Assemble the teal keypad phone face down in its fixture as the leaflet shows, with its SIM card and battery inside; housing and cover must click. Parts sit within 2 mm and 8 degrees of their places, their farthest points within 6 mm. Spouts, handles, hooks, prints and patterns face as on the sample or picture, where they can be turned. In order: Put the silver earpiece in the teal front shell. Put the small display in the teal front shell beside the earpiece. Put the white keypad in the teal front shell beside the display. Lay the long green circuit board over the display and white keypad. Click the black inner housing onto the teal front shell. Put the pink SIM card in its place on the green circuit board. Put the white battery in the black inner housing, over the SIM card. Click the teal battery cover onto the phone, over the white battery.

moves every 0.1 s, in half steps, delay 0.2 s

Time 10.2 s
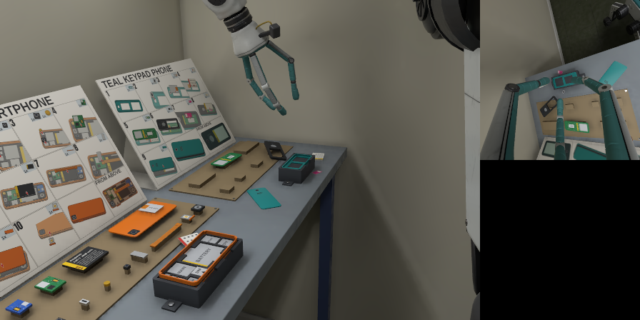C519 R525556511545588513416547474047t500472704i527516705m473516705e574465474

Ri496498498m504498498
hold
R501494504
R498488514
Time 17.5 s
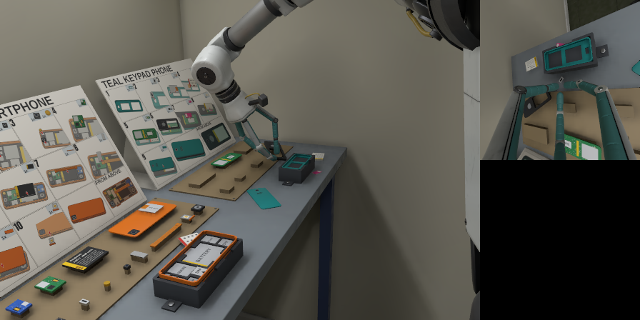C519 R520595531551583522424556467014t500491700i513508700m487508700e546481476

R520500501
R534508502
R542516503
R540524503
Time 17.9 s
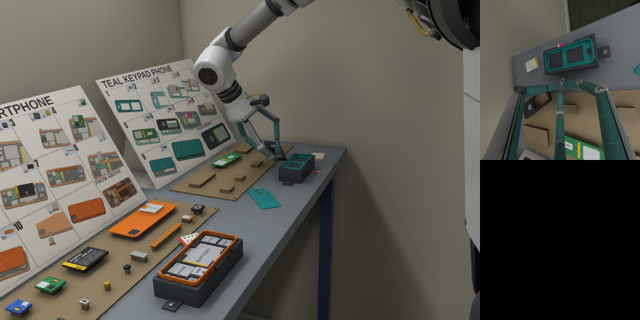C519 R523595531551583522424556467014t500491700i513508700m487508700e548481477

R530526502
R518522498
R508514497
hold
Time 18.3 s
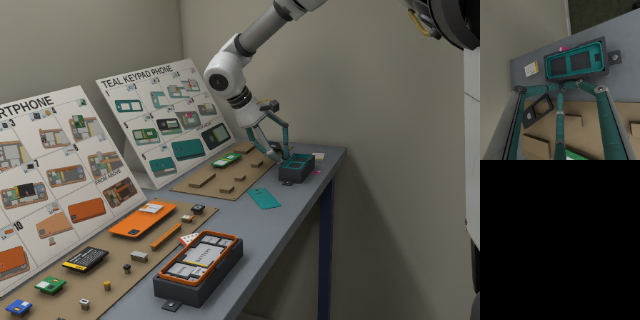C519 R528600532551583522424556467014t500491700i513508700m487508700e550483477

hold
hold
Ri496497500m504497500
Ri494496498m506496498
Ri494496498m506496498
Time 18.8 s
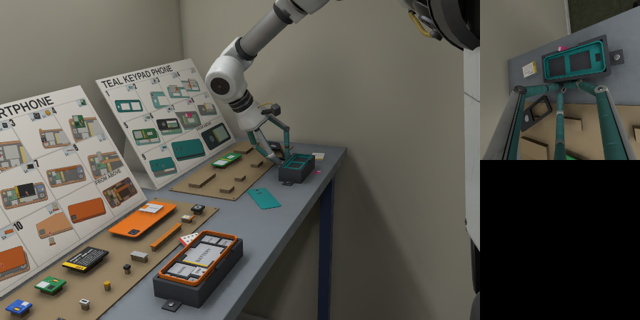C519 R528601532551583522424556467013t500491700i513507700m487507700e550483477

Ri494497498m506497498
Ri495497499m505497499
Ri495497499m505497499
Ri495497499m505497499
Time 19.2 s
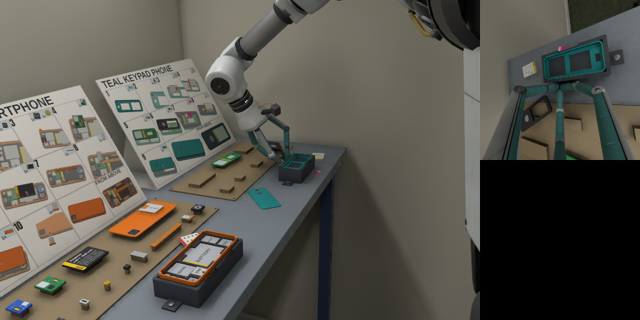C519 R528601532551583522424556467001t500491700i505503698m495503698e550483477

Ri495498498m505498498
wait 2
Ri504504501m496504501
hold
Ri504504501m496504501
Ri505503501m495503501
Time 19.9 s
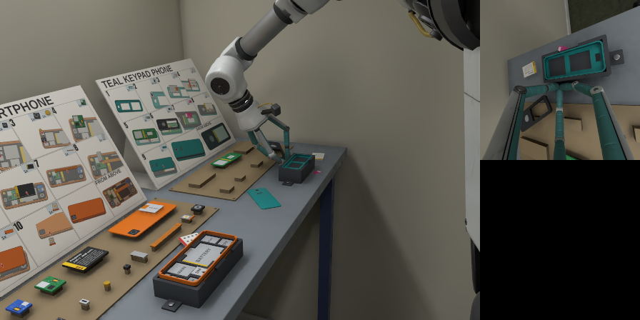C519 R528601532551583522424556467003t500491700i506503698m494503698e550483477

Ri505503501m495503501
Ri505503501m495503501
hold
Ri502501500m498501500
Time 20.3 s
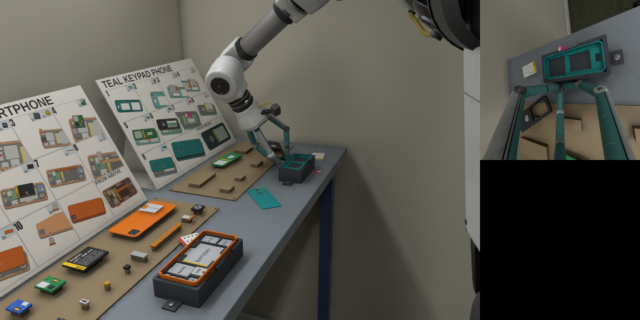C519 R528601532551583522424556467012t500491700i512507699m488507699e550483477

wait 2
R497480496
R489464495
R473458493
R463464491
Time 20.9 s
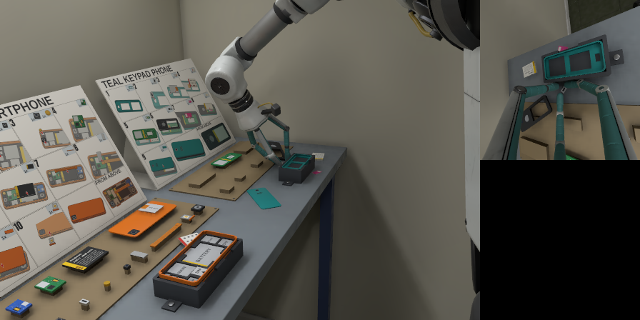C519 R528600532551583522424556467016t500491700i515509699m485509699e550482477

R468476494
hold
R499494496
hold
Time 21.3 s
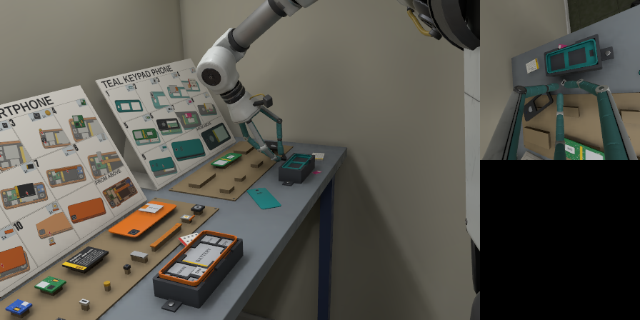C519 R522595531551583522424556467016t500491700i515509699m485509699e547480476

hold
hold
Ri498499500m502499500
hold
Ri499499500m501499500
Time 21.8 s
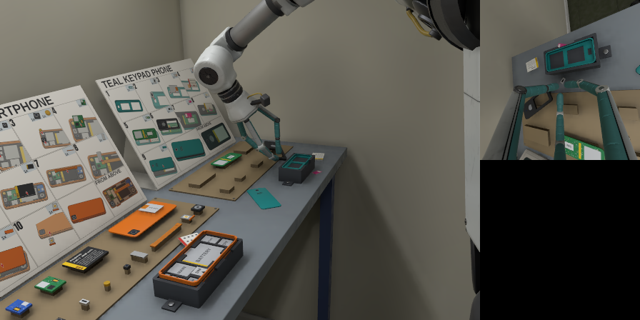C519 R522595531551583522424556467014t500491700i513508699m487508699e547480476

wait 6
R510498497
R518500498
R530508500
R536518499500502500500
R532524498
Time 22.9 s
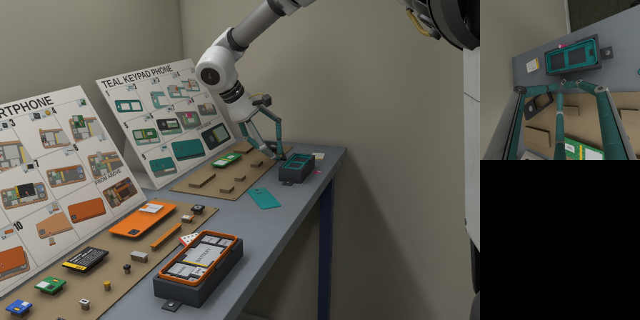C519 R524595532551583522424556467014t500491700i513508699m487507699e549481477

R524526499
R514520498
R506512497
hold
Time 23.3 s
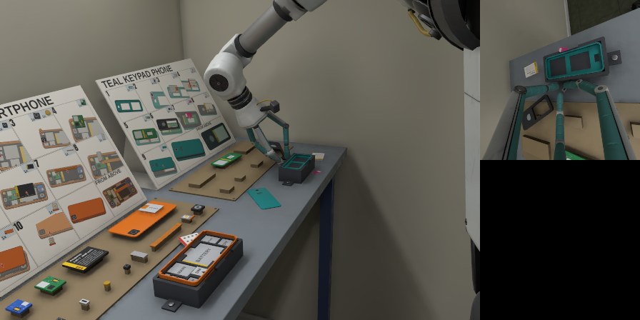C519 R528600532551583522424556467014t500491700i513507699m487507699e550483477

hold
hold
R502496496
hold
hold
hold
R502498496
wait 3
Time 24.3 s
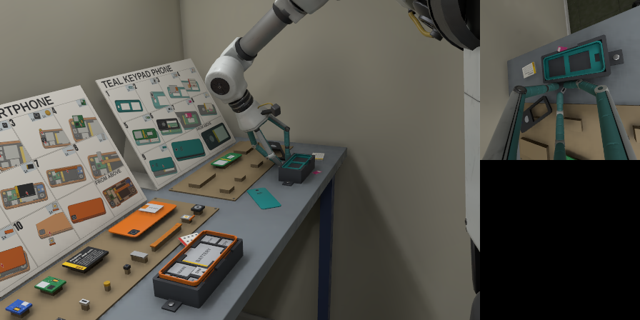C519 R528601532551583522424556467014t500491700i513507699m487507699e549483477

Ri494497498m506497498
hold
Ri495497499m505497499
Ri495498499m505498499
hold
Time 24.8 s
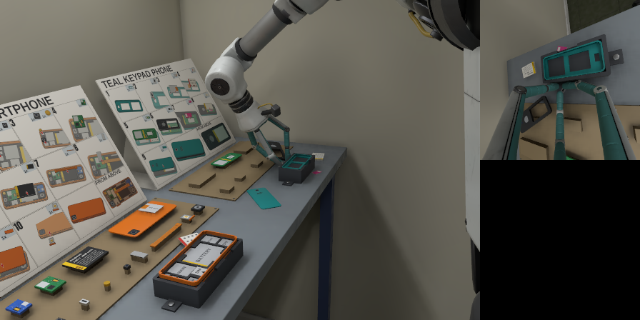C519 R528601532551583522424556467009t500491700i511506698m489506698e549483477

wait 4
R502484496e508510503
R504470497500498500500
R505446495500492502500
R507424493500486502500e562482506
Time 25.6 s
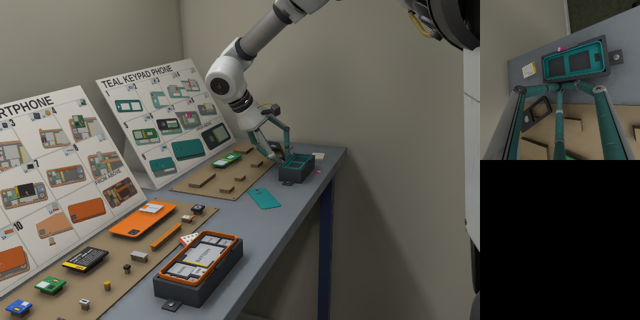C519 R528601532551583522424556467008t500491700i510505699m490505699e550483477

R506414487500480504500e574478505
R508416483500476504500e568468501
R509424479498474504500e553450493
R507426477498474504500e536432484
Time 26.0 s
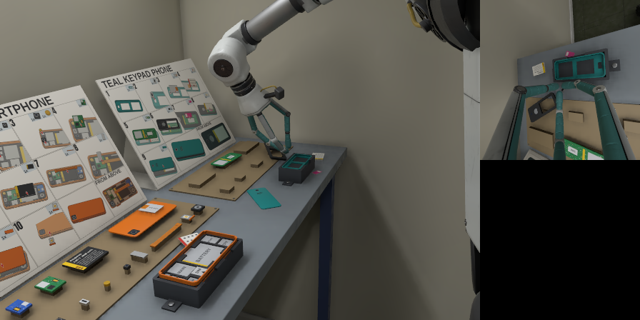C519 R528589531548584526426554461008t500491700i510505699m490505699e560480478

R508428469498472504500e527412475
R514430439497462506500e537392462
R519446410495450509500e554388454
R525494396493446509500e557426465
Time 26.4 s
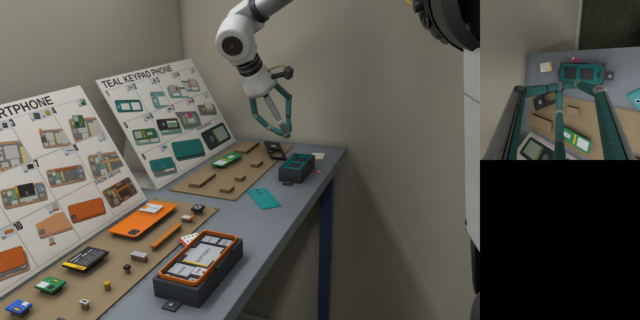C519 R528578528541586532432552448008t500491700i510505699m490505699e568468476

R524546404491448509500
R516582434491458507500
R507588463493468505500
R504568484496480503500
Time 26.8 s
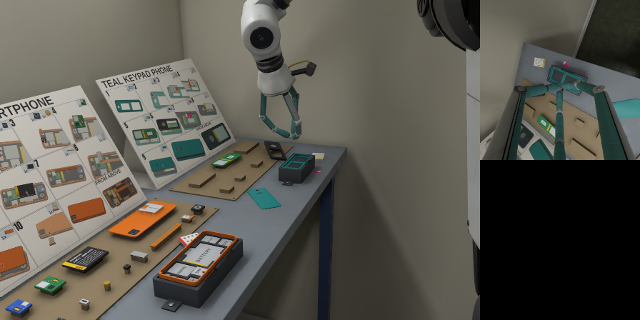C519 R531578512525589539448546428008t500491700i510505699m490505699e576453469

R503544492498488502500
R502520496
hold
hold
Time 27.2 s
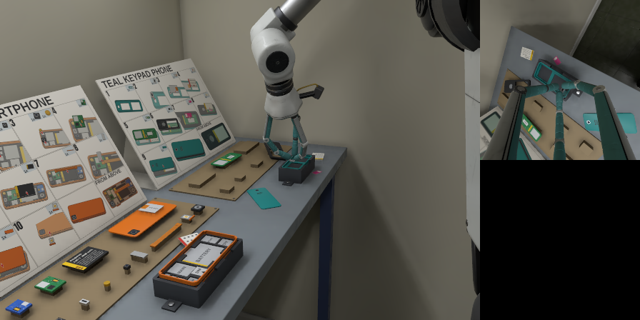C519 R531590510518590540457544421008t500491700i510505699m490505699e578458471

hold
hold
R500496498
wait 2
R500498498
hold
R500498498
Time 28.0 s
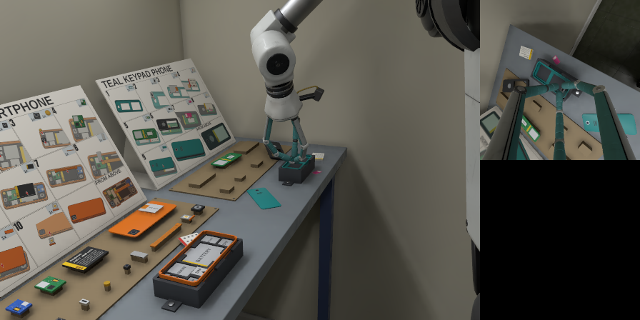C519 R531590510518590540457544421008t500491700i510505699m490505699e577458471

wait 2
R500504498498500500500
R499512496
R499518496
R499516496498500502500
hold
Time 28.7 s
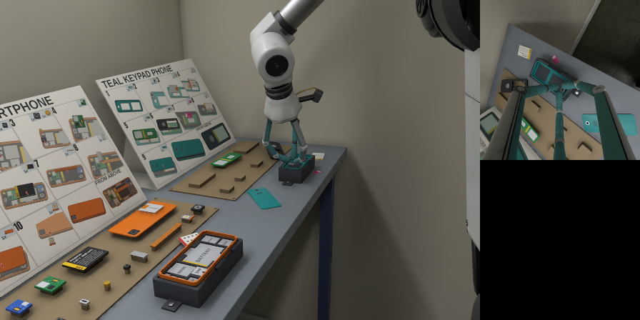C519 R530592510518590539457543421008t500491700i510505699m490505699e577459472

hold
R502498498
R502498498
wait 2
Ri503502499m496502500
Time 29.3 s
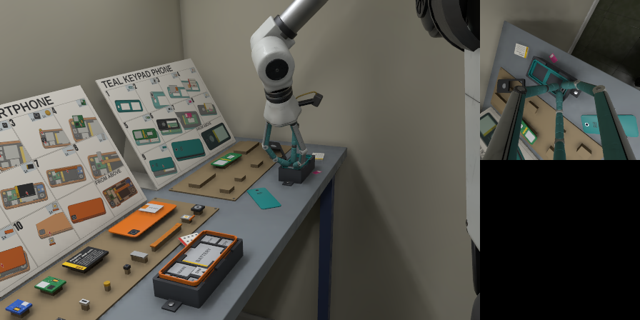C519 R530594510518591538457542420008t500491700i510505699m490505699e577461473

Rm497502500
Rm497502500
Ri503502501
Ri501501502m500501501
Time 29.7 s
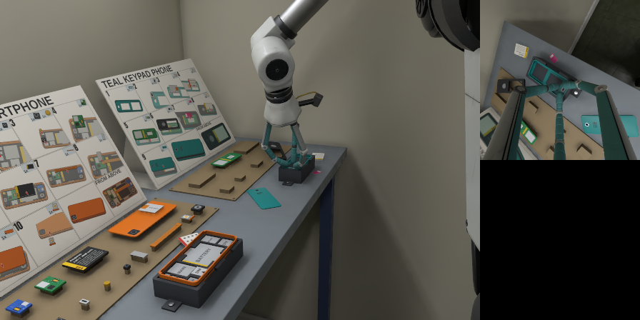C519 R530594510518591538457542420013t500491700i513506698m487506699e577461473

Ri500501501
Ri499501501
Ri499502501
Ri498502501
Ri498502501
Ri498503500
Ri500503500
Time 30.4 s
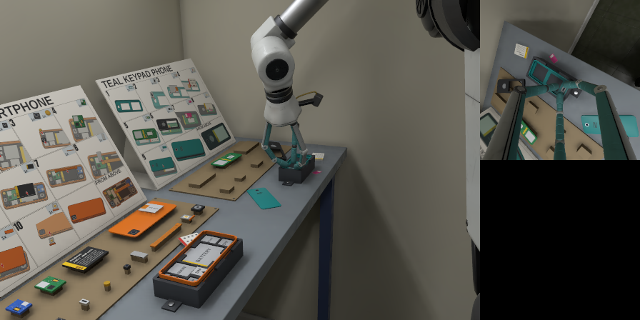C519 R530594510518591538457542420013t500491700i513507700m487507700e577461473

Ri501504500
Ri502503499
R500496496t500494500i502500500
R500492496
R500486496
R497480494
R489478489
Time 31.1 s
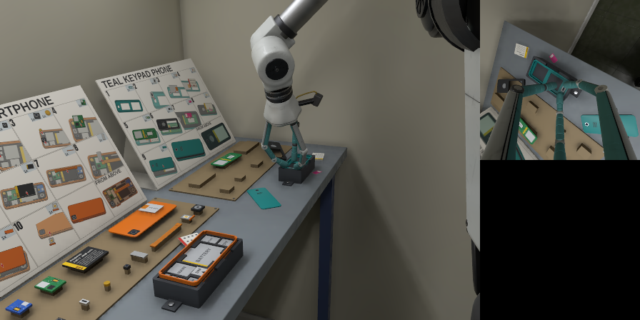C519 R530593510518591538457542420017t500485700i514507699m487507700e577461473

R478480479
R476484479
hold
hold
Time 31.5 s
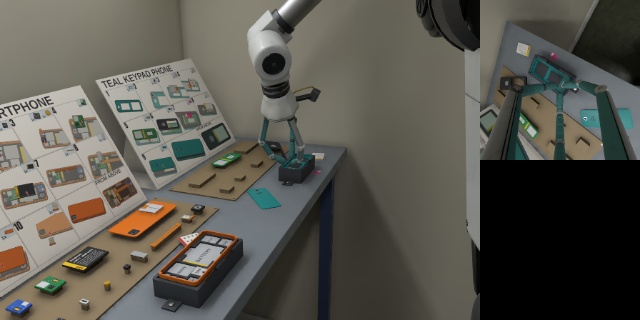C519 R527590507518591538457542420018t500485700i514507699m487507700e577460472

hold
hold
R491488491502496498500t500495500i504503500m496503500
R478478483502488498500t500490500i508505500m491505500
R450472467504474499500m492505500
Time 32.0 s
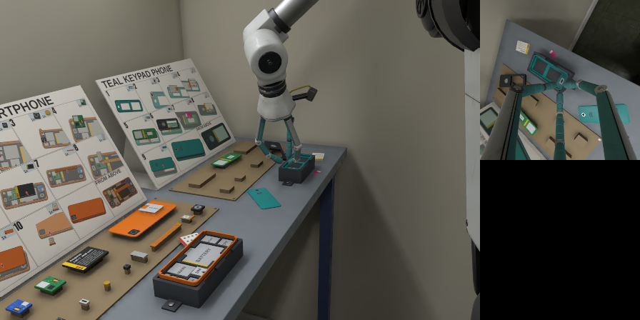C519 R526590507518591538457542420018t500485700i514507699m487507700e577460472

R421472452506458497500
R399478437508444497500e470526512
R390484432510432497500
R392488432512426498500
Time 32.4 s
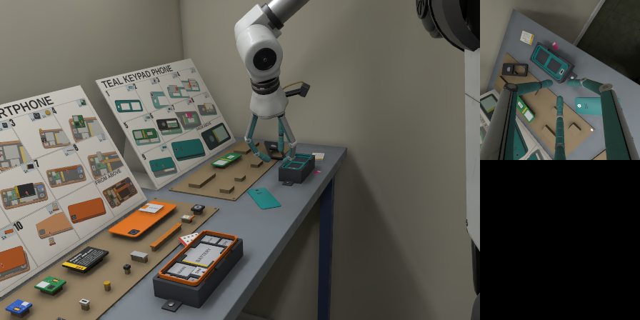C519 R519586503514590542467544416037t500475700i521512699m478513700e575460473

R395492434512422500500
R399494437512422501500e475524509
R403496437512422503500e477516505
R405498438511422505500e479512503
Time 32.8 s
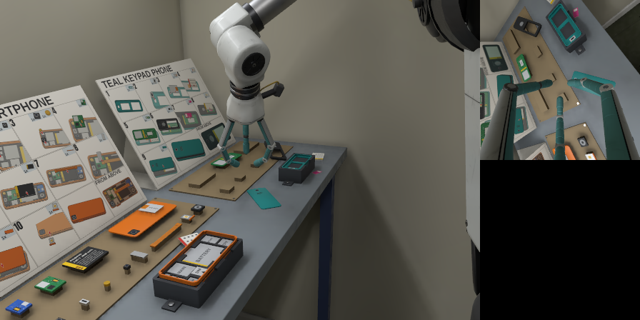C519 R497584492494586550509551414038t500475700i522512699m478513700e569467475

R405500438511420505500e482510502
R403502439511420507500e480510501
R399504439511422507500e477510503
R397508437509426509500e469512502
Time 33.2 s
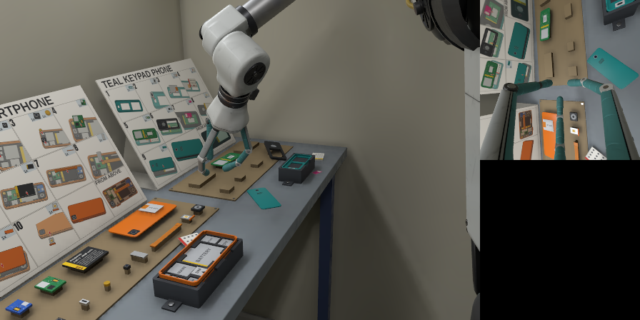C519 R481584483473583548540556427038t500475700i522512699m478513700e565468476

R399512439507432509500e462512501
R410518446505444509500e454512498
R425522454503456506500
R450522467501472504500
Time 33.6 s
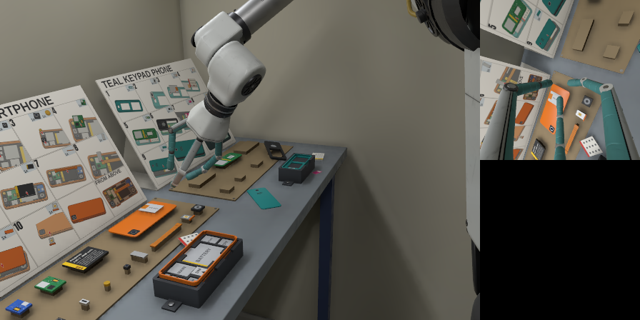C519 R460586471449579534566562457038t500475700i522512699m478513700e557470476

R470520480500482504500
R489512491
hold
hold
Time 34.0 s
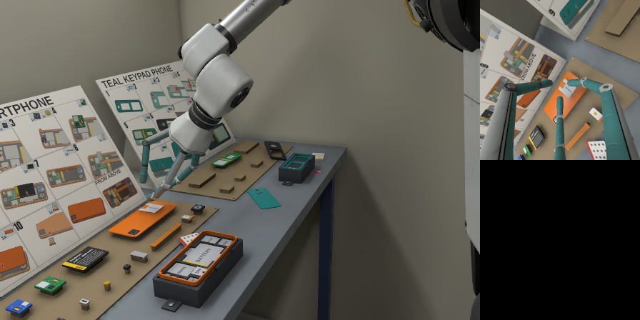C519 R451589466442577526570564469038t500475700i522512699m478513700e552472475

hold
R494514501
R485528504
R483534504502500500500
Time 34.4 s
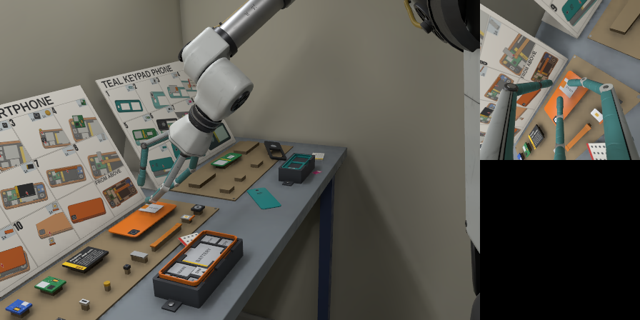C519 R451590466441577525570564469038t500475700i522512699m478513700e552472475

R490528503
R498518500
R502510498
R500504498
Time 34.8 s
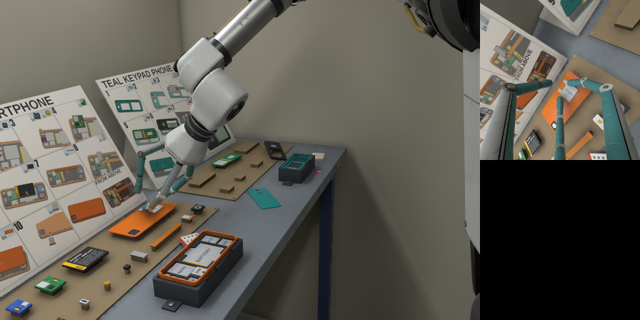C519 R448595467441577526570564470038t500475700i522512699m478513700e548476475

hold
hold
Ri500501500
hold
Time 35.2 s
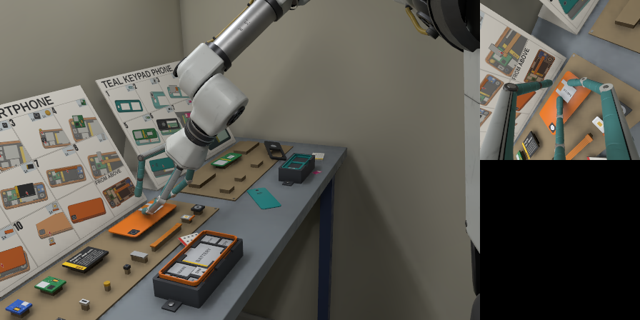C519 R448597467441576526570564470037t500475700i522512699m478512699e547476476

hold
hold
R502500498
Ri500502501
hold
Rm501502500
hold
hold
Ri496499501m504499501
hold
Ri497500501m503500501
hold
Ri498502500m502502500
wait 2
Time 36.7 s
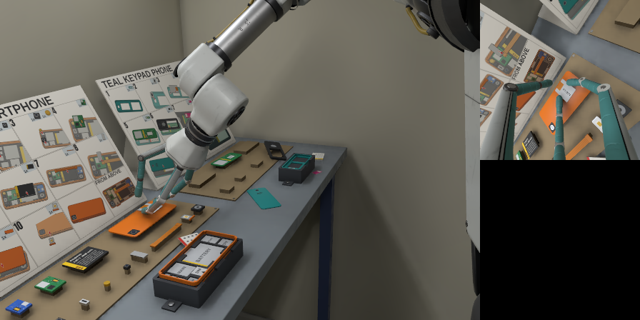C519 R448597467441576526570564470036t500475700i521511701m479511701e547477476

Rm501502500
Ri499502500
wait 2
R502490498
R508476501500502500500e512484500
R525456513500510500500
R549440524500522500500i499500500m501500500
R578440540498536500500e593494512
R598448551498548500500e594496508
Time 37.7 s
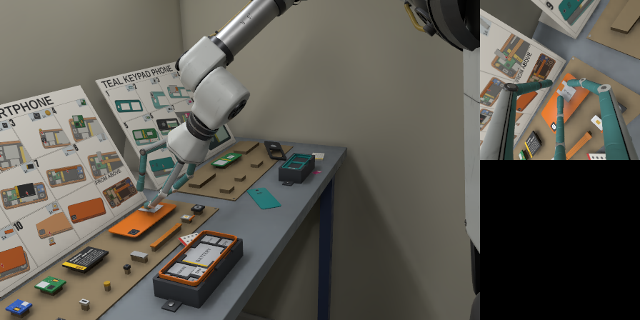C519 R450593468442576527569564468036t500475700i521512701m480513701e549475476

R610462558496558498500e578488502
R613474561496566498500e557480497
R615480563496572498500e539476495
R617486565496576500500e529476494
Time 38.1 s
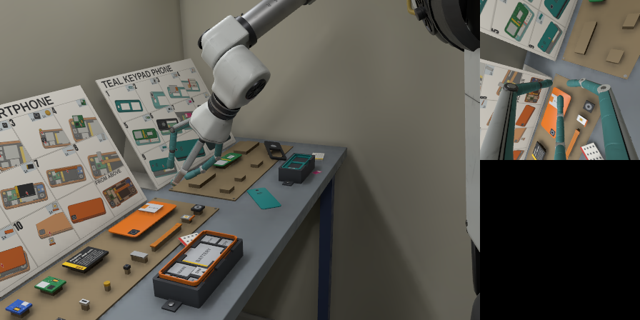C519 R467585478451577540558563449035t500475700i520512701m480512701e565473477

R619490567498580500500e519474492
R619494567498580500500
R617496567498580500500
R615498567496580501500
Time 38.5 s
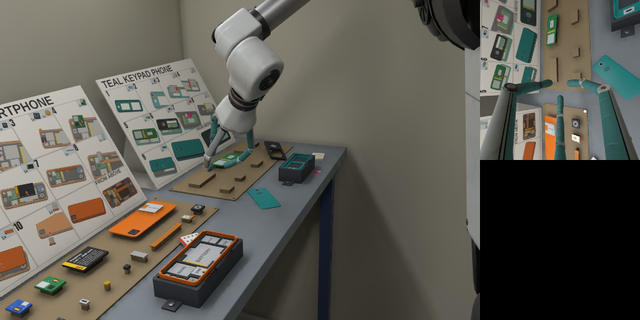C519 R490583491476579556526561425035t500475700i520512701m480512701e571467475

R616500569498576502500e515476492
R616504569498572502500e513476492
R615506567498566502500e513476492
R609510564498558502500e515484494
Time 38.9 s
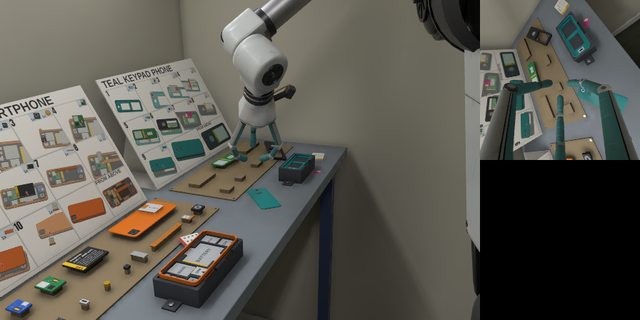C519 R509584502498580560495560420035t500475700i520512701m480512701e574465474

R596516556500546502500e513492496
R579522546500536502500e508502499
R553524531500524500500
R532520516500514500500
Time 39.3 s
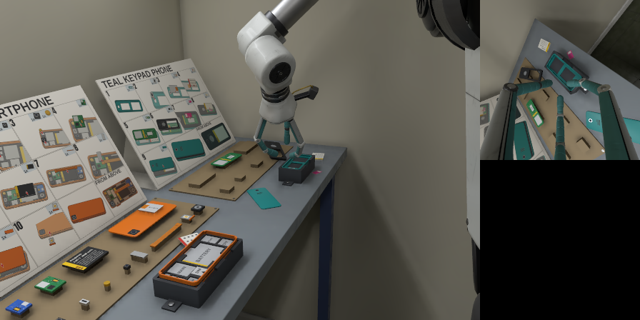C519 R528586512516581557469559425035t500475700i520512701m480512701e576460473

R515514506
hold
hold
hold
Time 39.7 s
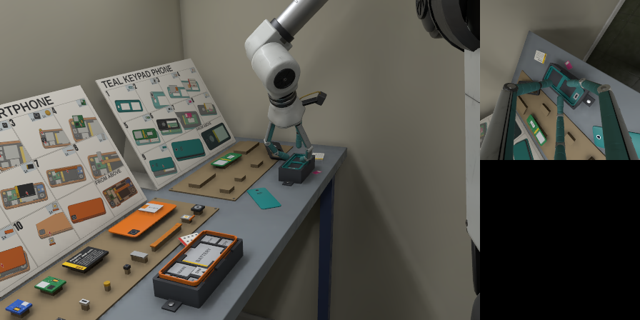C519 R533590516521581555462558428035t500475700i520512701m480512701e576462473

R497506492522502489500
R492514487541502479500
R490522483549504476500
R491518489545504481500
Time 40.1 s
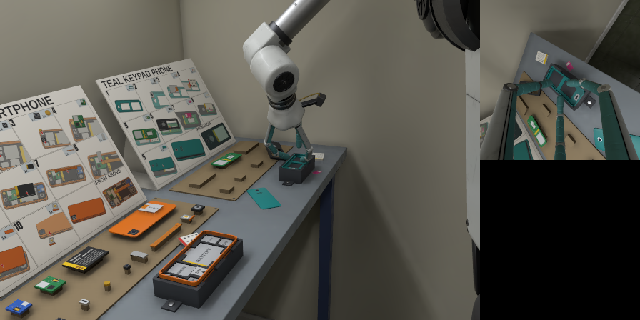C519 R533590515523577559464563431035t500475700i520512701m480512701e576463474

R501510494532504490500
hold
R506500499m501500500
R506500499
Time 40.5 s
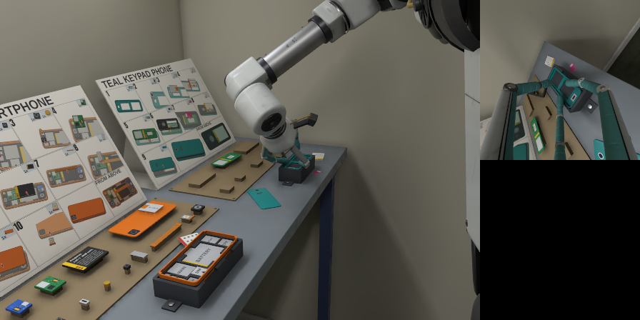C519 R533592515532559574470580449033t500475700i519509700m480512701e576490479

hold
R506500501500500498500m501500501
R500502500503500490500
R494504497504500480500
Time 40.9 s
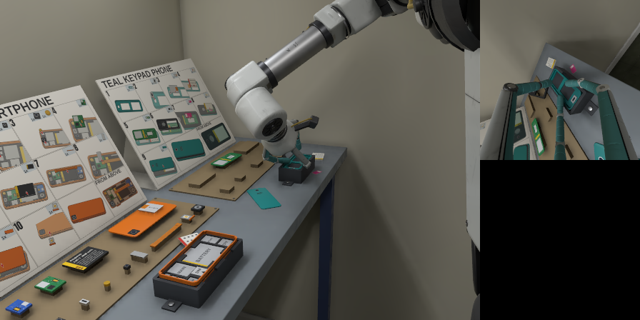C519 R533592515533558575471582450032t500475700i518509700m481512701e576492480

R495504495504500482500i500502501m501500500
Ri499501501m500502501
Rm499504501
R500498498i498500500
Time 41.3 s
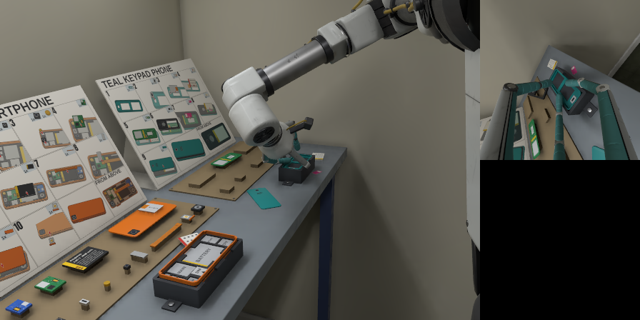C519 R533593515538553576478585452031t500475700i519509701m482508701e579505479

Ri498499500
Ri498500500m500503500
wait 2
Ri503502499m495503500
hold
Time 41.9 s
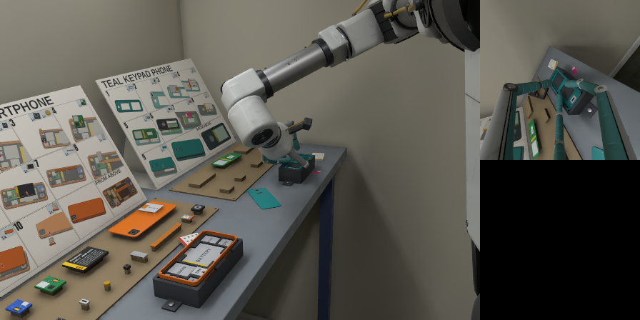C519 R533593515538553576478585452029t500475700i516509701m483508701e579506479

Rm494504501
Ri502503499m493506502
Ri502504499m494507502
Ri502504499m495508502
Ri503505500m496509502
Ri505505501
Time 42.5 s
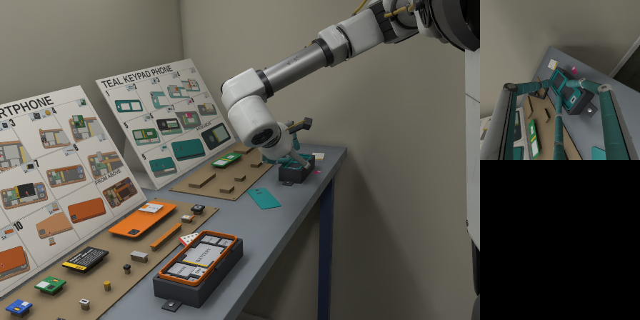C519 R533592515538553576478585452035t500475700i520512698m478510701e579506479

Ri507506502
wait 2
R502498496i500500501m501500500
R502494496i499500500m500499500
R502486496t500499500i500501500m499501500
R504478497
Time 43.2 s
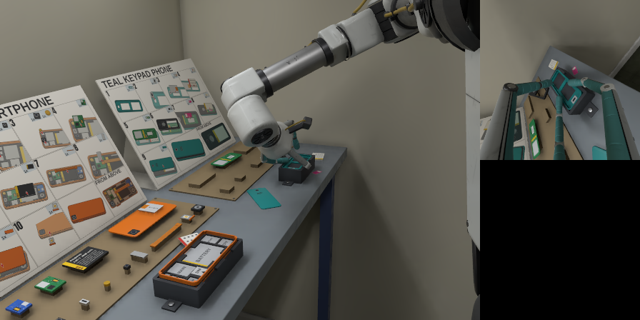C519 R533592515538553576478585452037t500475700i523513699m478510701e579506479

R509476495m497503499
R513482492i500499500m499502499
R513488494t500501500i499499500m500501499
Rm502500499
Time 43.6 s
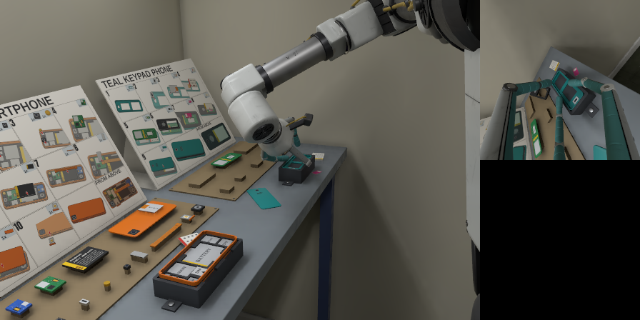C519 R533590515537553576478585452039t500474700i522514699m477512701e578501479

hold
hold
hold
R498500500494498501500t500506500i496498501m505497500
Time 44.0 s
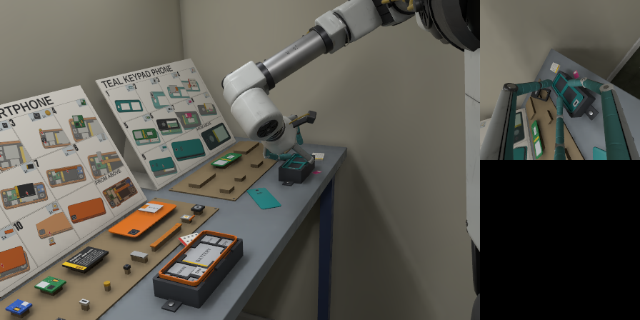C519 R535589514538553576478585452037t500475700i522513699m478513700e577497479

R498502502487496506500
R495502505476496511500t500506500i496497500m505497500
R497504508470496514500t500502499i498499499m502499499e469370488
R497504508466496518500t500506498i492496498m507496498
R499504510467496518500t500501500i498499500m502499500
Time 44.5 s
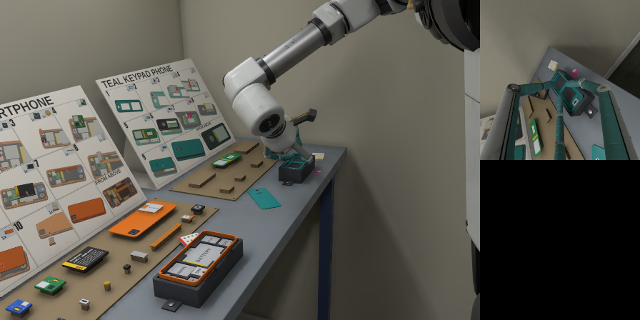C519 R534590515535558574477581446027t500481700i518510700m483510700e575489479

R499502508474496515500t500502500i498498500m502499500
R500502504483498510500t500506499i493496498m507496498
R500504500t500499500i501500500m499501500
R500508498t500497501
